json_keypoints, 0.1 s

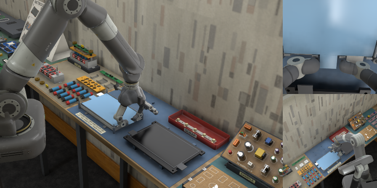R 520 141 28, 0 0 -100, 88 47 0, 32, tips 0 -29 158, 30 123 159, 0 26 159, -30 125 157. Base. Camera 222 -1080 899, 23 83 -50, 97 -25 3
{"arm": {"points": [520.0, 141.3, 147.8, 497.6, 129.3, 27.7, 543.1, 153.5, 27.9], "thumb": [0.0, -29.0, 157.8], "index": [30.3, 123.1, 158.5], "middle": [0.0, 25.8, 159.0], "ring": [-30.3, 124.7, 157.0]}, "base": [0.0, 0.0, 0.000]}

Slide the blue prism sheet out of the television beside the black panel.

{"arm": {"points": [519.9, 140.6, 145.8, 500.9, 130.5, 25.8, 538.8, 150.5, 25.8], "thumb": [0.0, -24.0, 157.8], "index": [30.3, 124.7, 157.4], "middle": [0.0, 21.8, 160.1], "ring": [-30.3, 124.4, 157.2]}, "base": [-0.2, 0.0, 0.000]}
